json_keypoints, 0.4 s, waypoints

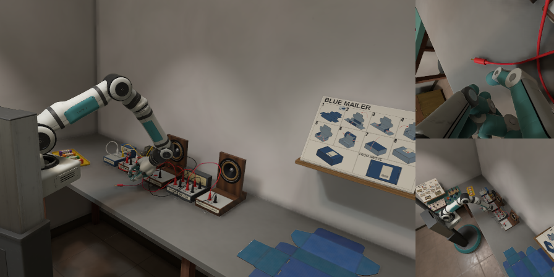R 530 -126 72, -5 70 -71, -50 -64 -59, 27, tips 0 24 109, 16 -5 147, -16 -18 82, -10 14 147, -15 -5 147. Base. Camera -779 -924 787, 91 29 -30, 33 -94 9
{"arm": {"points": [535.3, -209.8, 157.3, 541.3, -110.9, 85.6, 517.9, -140.7, 57.9], "thumb": [0.0, 23.6, 109.0], "index": [15.8, -5.2, 146.6], "middle": [-15.5, -18.4, 81.6], "ring": [-9.7, 13.6, 147.1], "little": [-15.4, -4.9, 147.1]}, "base": [0.0, 0.0, 0.000]}

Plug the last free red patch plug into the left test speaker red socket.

{"arm": {"points": [537.3, -169.9, 86.2, 542.0, -59.5, 33.5, 515.9, -84.0, 1.8], "thumb": [0.0, 28.3, 99.9], "index": [15.8, -5.1, 146.6], "middle": [-12.2, -16.5, 92.8], "ring": [-9.6, 13.4, 147.0], "little": [-14.8, -5.3, 146.8]}, "base": [0.0, -0.1, 0.000]}
